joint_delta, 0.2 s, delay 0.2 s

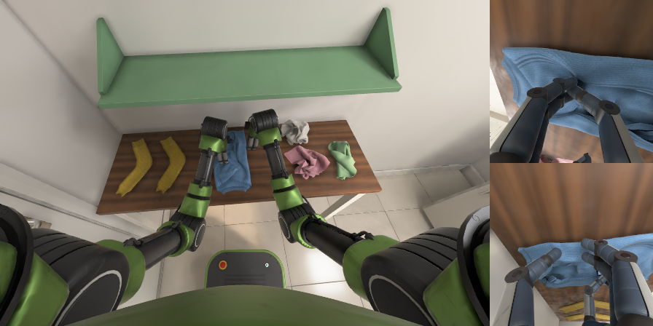R joints -19 21 98 -3 -76 -161, 622 -23 862, 4 18 -98, -100 -5 -5, 29, tips 0 -23 145, 12 22 147, -12 22 147. L joints -15 16 102 -7 -93 -159, 543 94 829, -23 -7 -97, 96 11 -24, 0, tips 0 2 144, 12 0 146, -12 0 147. Torso joints 540. Base. Camera 103 0 1531, 52 0 -85, 0 -100 0

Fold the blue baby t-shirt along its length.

R500500500500500500501t500500500i500500500m500501500 L487493526483506506501t500479487i500518490m500518490
